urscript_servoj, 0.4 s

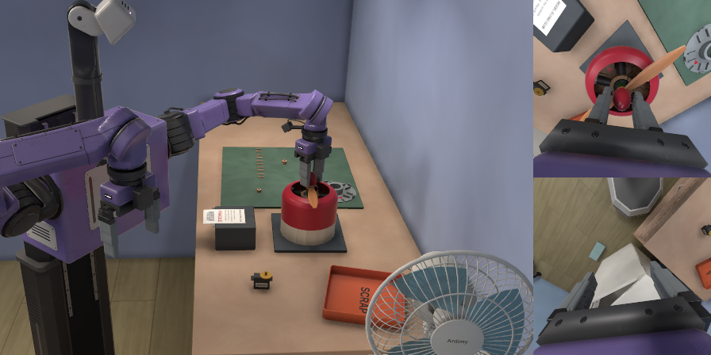R joints 152 53 62 116 -7 -121 98, 375 -199 1137, 0 0 -100, 0 100 0, 94. L joints 110 103 85 117 -39 -132 50, 356 483 978, 0 0 -100, 22 98 0, 38. Torso joints 701. Base. Camera 1163 -920 1803, -50 74 -45, 82 58 3
servoj([2.6528, 0.9239, 1.0849, 2.0196, -0.1306, -2.1046, 1.7041]) # right
rq_move(0) # right
servoj([1.9139, 1.8043, 1.4838, 2.0474, -0.6828, -2.3022, 0.8748]) # left
rq_move(151) # left
set_torso([0.701])
set_base([0.000, 0.000, 0.0000])

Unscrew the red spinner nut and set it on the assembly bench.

servoj([2.0431, 1.8064, 1.3727, 2.0437, -0.6666, -2.3521, -0.0866]) # left
set_base([0.000, 0.000, -0.0003])
